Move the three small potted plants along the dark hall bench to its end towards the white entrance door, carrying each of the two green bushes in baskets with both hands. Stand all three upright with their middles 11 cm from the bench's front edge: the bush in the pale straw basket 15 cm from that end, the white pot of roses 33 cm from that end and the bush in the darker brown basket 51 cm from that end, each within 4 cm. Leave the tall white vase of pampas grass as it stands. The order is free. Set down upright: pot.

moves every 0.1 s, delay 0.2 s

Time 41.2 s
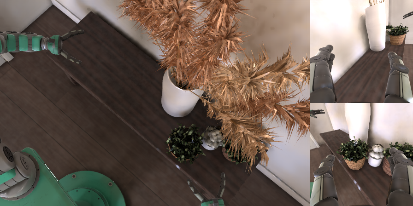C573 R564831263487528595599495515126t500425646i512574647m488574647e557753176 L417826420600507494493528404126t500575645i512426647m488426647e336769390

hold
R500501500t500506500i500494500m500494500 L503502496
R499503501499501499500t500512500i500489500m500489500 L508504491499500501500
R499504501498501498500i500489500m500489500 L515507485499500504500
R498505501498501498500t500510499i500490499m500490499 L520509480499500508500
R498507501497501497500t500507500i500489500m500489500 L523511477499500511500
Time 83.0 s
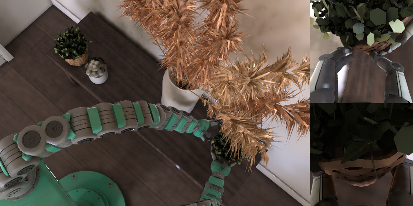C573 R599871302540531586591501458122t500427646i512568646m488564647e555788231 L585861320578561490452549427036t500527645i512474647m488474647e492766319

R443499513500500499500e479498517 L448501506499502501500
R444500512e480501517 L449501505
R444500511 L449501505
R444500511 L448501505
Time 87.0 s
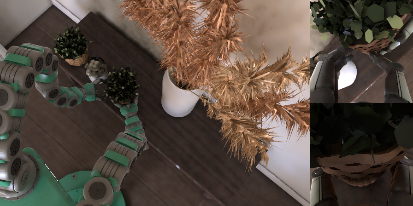C573 R468884380472531591596500529123t500425645i512567647m488562648e485802299 L444874384566561543512548413038t500528646i512472647m488474647e396771373

R500497501t500499500i500502500m500502500 L466492494500500500500i500498500
R500497500t500496498i500507499m500507500 L461490495i500496501
R502498495t500489494i500512496m500516496 L458490497
R504499489t500484488i500516492m500519491 L459490499
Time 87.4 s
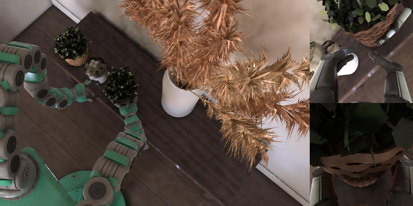C573 R467884380472531591595500530126t500422644i512570646m488566647e485802299 L434871382566561543512549413034t500527646i512479646m488474647e385769373

R505498483t500487491i500514492m500516491 L463490500i500498500
R506498479t500495496i500509494 L467491501i500499500e470488498
R508497475t500501501m500506496 L472492502
R509497472t500503502 L475492502
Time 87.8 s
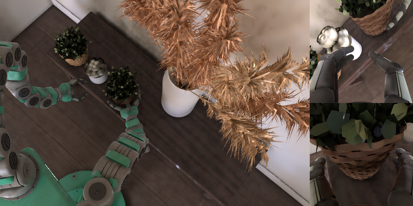C573 R468883375472531591596500529126t500407634i512586639m488585640e487800297 L415866381566561543512549413036t500527646i512475647m488474647e368765373

R510497471 L480493502
R510494472 L484495502
R508491475 L491498501
R507490477
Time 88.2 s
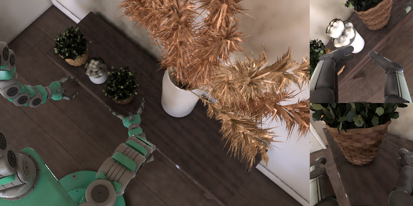C573 R472882363472531591596500529126t500409636i512589637m488589637e494797291 L405863382566562543511549413036t500527646i512474647m488474647e358760372

R506489483
R505488488
R502488493
R501488497
